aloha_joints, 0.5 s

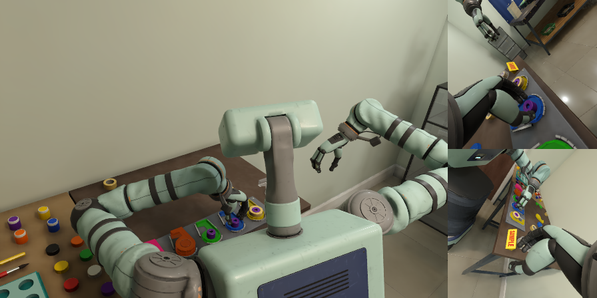R joints 141 123 -105 115 163 -95 -26, 422 -364 122, 0 0 -100, 26 97 0, 30, tips 12 18 105, 18 61 105, 3 60 106. L joints 94 41 -53 129 98 -89 57, 403 -52 35, 0 0 -100, -26 97 0, 27, tips 13 -20 104, 18 -59 105, 3 -60 105. Torso joints 77. Base. Camera -262 341 689, 78 -40 -49, -43 -90 6
[1.643, 0.708, -0.933, 2.243, 1.715, -1.558, 0.989, 0.33, 0.013, -0.020, 0.104, 0.018, -0.059, 0.105, 0.003, -0.060, 0.105, 2.463, 2.149, -1.829, 2.004, 2.850, -1.662, -0.461, 0.37, 0.012, 0.018, 0.105, 0.018, 0.061, 0.105, 0.003, 0.060, 0.106, 0.077, 0.000, 0.000, 0.000]

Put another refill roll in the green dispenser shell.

[1.676, 0.723, -0.913, 2.238, 1.763, -1.569, 0.997, 0.62, 0.013, -0.009, 0.104, 0.018, -0.070, 0.105, 0.003, -0.071, 0.105, 2.464, 2.149, -1.827, 2.004, 2.851, -1.664, -0.459, 0.37, 0.012, 0.017, 0.105, 0.018, 0.061, 0.105, 0.004, 0.061, 0.106, 0.077, 0.000, 0.000, 0.000]
